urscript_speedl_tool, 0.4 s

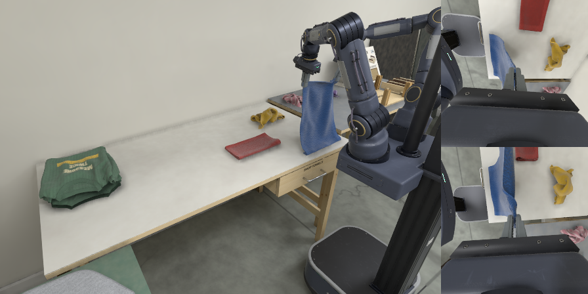R 595 436 1437, -35 93 -8, -54 -14 83, 5. L 393 420 1308, 0 99 16, -53 -14 83, 3. Base. Camera 1589, -1 50 87, 100 3 0

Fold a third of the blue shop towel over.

speedl(in_tool([-0.048, 0.107, 0.131, 0.00, 0.00, 0.00]), a=5) # right
rq_move(255) # right
speedl(in_tool([0.014, 0.112, 0.141, 0.00, 0.00, 0.00]), a=5) # left
rq_move(255) # left
set_base([0.000, 0.000, 0.000])
